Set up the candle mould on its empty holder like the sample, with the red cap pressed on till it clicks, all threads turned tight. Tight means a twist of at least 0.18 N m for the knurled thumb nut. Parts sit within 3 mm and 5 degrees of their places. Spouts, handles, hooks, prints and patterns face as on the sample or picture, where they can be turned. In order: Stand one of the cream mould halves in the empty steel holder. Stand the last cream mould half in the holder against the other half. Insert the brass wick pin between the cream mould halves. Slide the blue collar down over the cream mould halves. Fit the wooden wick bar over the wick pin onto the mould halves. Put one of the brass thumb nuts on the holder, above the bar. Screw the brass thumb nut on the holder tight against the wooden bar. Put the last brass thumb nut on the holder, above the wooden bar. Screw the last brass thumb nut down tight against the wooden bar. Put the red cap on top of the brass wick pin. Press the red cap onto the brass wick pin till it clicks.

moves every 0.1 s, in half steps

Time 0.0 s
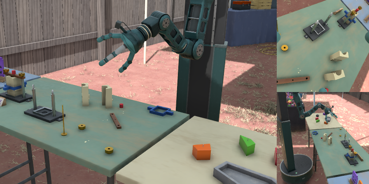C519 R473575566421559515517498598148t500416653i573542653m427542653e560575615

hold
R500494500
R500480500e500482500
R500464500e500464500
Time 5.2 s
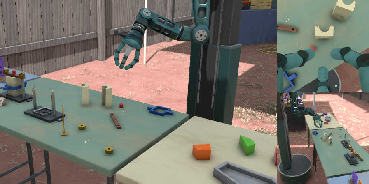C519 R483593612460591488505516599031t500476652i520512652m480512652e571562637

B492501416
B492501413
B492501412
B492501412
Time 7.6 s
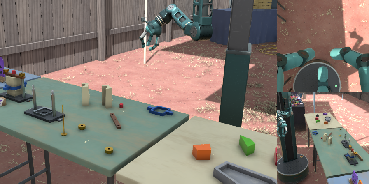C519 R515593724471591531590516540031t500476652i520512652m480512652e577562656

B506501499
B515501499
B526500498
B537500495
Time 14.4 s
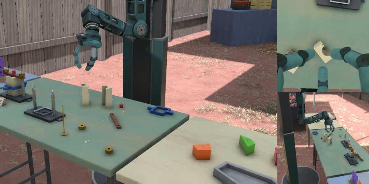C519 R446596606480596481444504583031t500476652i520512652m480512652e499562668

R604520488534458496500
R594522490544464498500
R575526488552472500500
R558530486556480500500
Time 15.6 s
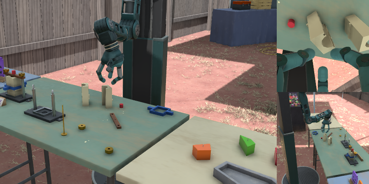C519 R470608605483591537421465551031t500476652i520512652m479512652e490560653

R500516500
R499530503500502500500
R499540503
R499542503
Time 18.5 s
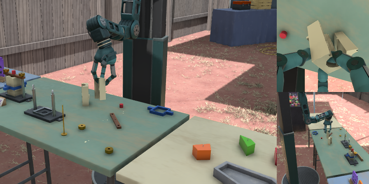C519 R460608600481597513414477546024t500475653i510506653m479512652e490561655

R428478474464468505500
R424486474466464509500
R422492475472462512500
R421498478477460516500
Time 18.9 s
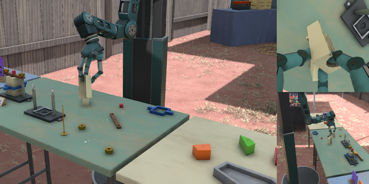C519 R444605594475596486406480527024t500475653i510506653m479512652e486560655

R422502480483458520500
R425504482490456523500
R428504483497456524500
R434506485501456524500
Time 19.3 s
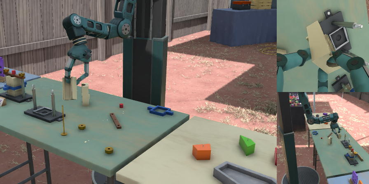C519 R428606590468590471406466499024t500475653i510506653m479512652e479559651

R438504485506456524500
R443502487509456522500
R448498487511456521500
R452498486515456519500
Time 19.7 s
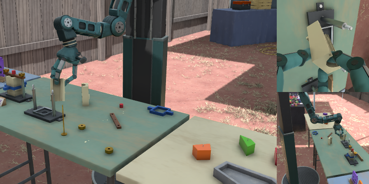C519 R416607587464587466418453468024t500475653i510506653m479512652e472556645

R457496486516456519500
R461496486517456516500
R466494486518456513500
R468494487519456510500
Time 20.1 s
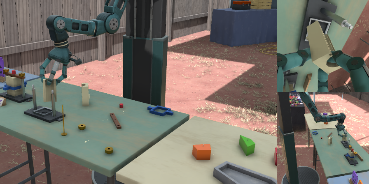C519 R408606584466587466438452438024t500475653i510506653m479512652e466552639

R470492486519456510500
R473492487518456509500
R475492486516454510500
R477494487515454508500
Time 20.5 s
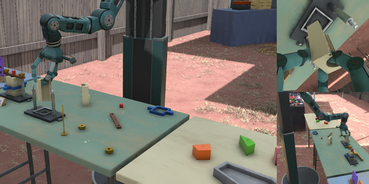C519 R403605581471590466465458416024t500475653i510506653m479512652e461547633

R479496486514454509500
R482502487513456507500
R486516491510464506500
R492524493506474503500
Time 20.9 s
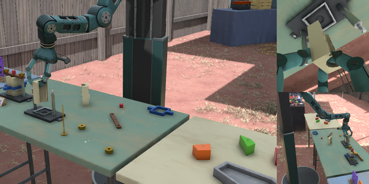C519 R399607579477591467492464407024t500475653i510506653m479512652e458543629

R498520496
R499506498501496502500
hold
hold
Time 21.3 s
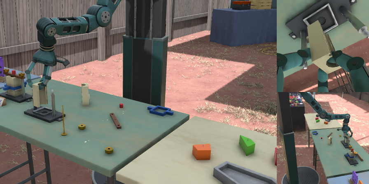C519 R399609579478592467496465406024t500475653i510506653m479512652e458543628

R503506501501500497500
R504516498502498495500
R502520499
R502522499
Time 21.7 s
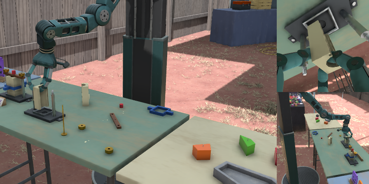C519 R399612578480592467496466406024t500475653i510506653m479512652e456541627

R500518500
R500512500
R500510500
R500512500
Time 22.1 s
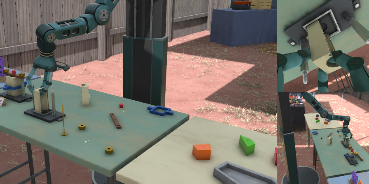C519 R400615578480592467496466406024t500475653i510506653m479512652e456541626

R500512500
R500508500
hold
R500500500
hold
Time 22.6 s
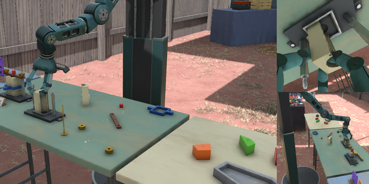C519 R399617578480592467496466406024t500475653i510506653m479512652e455540626

hold
Rt500495500i507504500m496503500
Rt500491500i509505499m493504500
Rt500489500i509505499m490506500
R503500501t500496500m495503500
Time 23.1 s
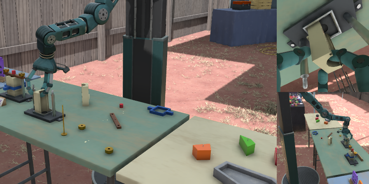C519 R399617578480592467496466406040t500467653i517510652m473516652e455540626

Rt500503500i500500501m501500500
Rt500505500i497499500m504498500
Rt500504500
hold
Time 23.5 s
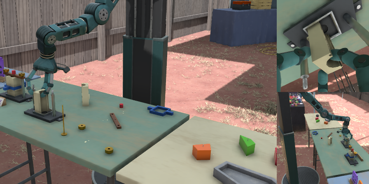C519 R400617578480592467496466406036t500470653i516509653m474515652e455540626

hold
hold
R500482500t500505500i505503500m504498500
R501460502500498500500
R508440507503490505500m504498500
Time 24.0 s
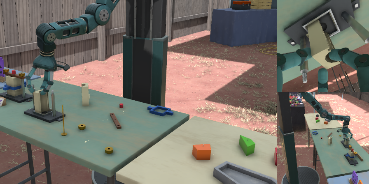C519 R400613578480592467497466406034t500474653i519511652m477514652e456541627

R521432514507480510500t500502499i499499499m502499499
R537448524511466517500t500501500i501500500m501499500
R547468530516454521500
R552484536517448525500
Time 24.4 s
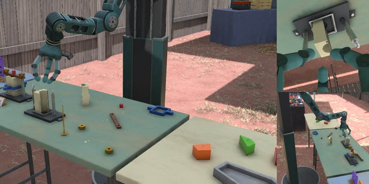C519 R406603583477592469521473406032t500476652i520512652m478512652e466550633

R552490536517448525500
R552496536516448523500
R552496534516448521500
R551498537516446519500
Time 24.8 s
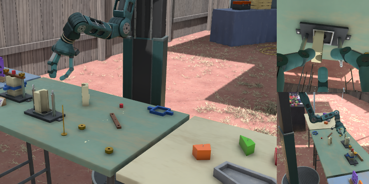C519 R417601590473592470558490419032t500476653i521512652m479512652e480558645

R551498537517446516500
R552500536518444513500
R552502536518444509500
R551504537517444502500
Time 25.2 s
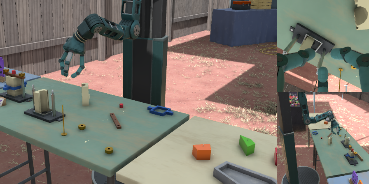C519 R428601598476593472585506448032t500476653i521512652m479512652e491561659

R547504534517446498500
R547506534516446492500
R546508532516444487500
R543516532515446485500
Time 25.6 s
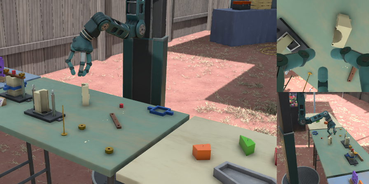C519 R438602605491597477599506485032t500476653i521512652m479512652e497562669

R540524529512450485500t500499500
R529532521509464486500
R515534512504480491500
R507524505503492496500
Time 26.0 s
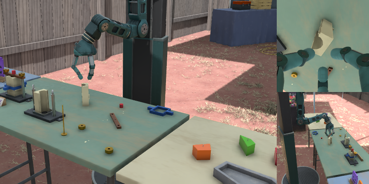C519 R444608610505598483599497512033t500475653i521512652m479512652e500561672

R503510501
hold
hold
R500510500
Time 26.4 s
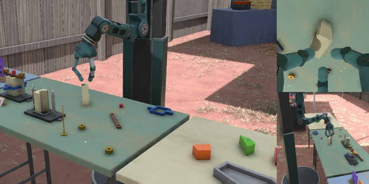C519 R445609610506598483599497513033t500475653i521512652m479512652e501561672

R497522499
R498532501
R499536498
R500534500
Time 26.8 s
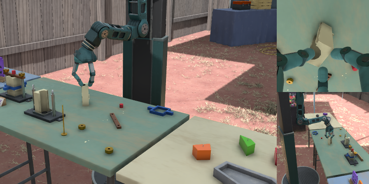C519 R445616610506598483599496513033t500475653i521512652m479512652e501561672

R500528500
R501514502
hold
R500500500
hold
Rt500509500
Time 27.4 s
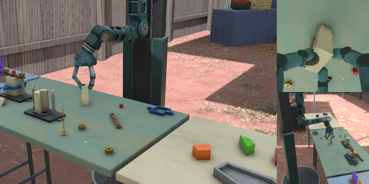C519 R445619610506598483599497513033t500475653i521512652m479512652e501561673

Rt500513500
Rt500511500
hold
Rt500504499
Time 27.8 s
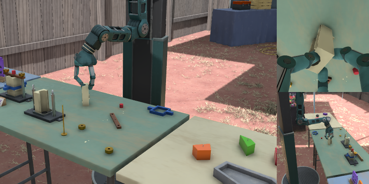C519 R445619610506598483599497513025t500487653i521512652m478512652e501561673

Rt500506498
Rt500507497
Rt500507497
Rt500507496i499500500
Rm501500500
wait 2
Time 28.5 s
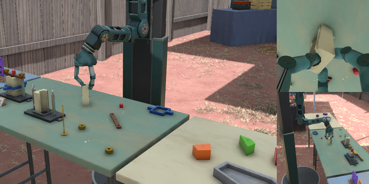C519 R445619610506598483599497513025t500488652i521512653m478513652e501561673

R499480498
R495458496499502503500
R484438481496510509500
R472430467495520516500
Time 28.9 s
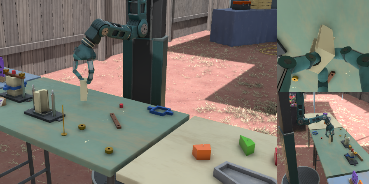C519 R442610607501598481600501508025t500488652i522512653m478513653e500561672

R460430453494528519500
R454438445491532518500
R447444442489534514500
R444446439491534509500
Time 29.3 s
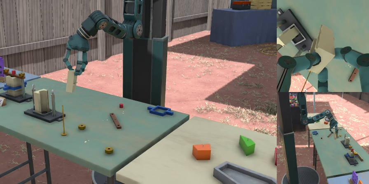C519 R432597596485596477598512485025t500488652i522512653m478513653e493562662

R439446435492536502500
R440450432495536494500
R440456432498536488500
R440464432501534484500
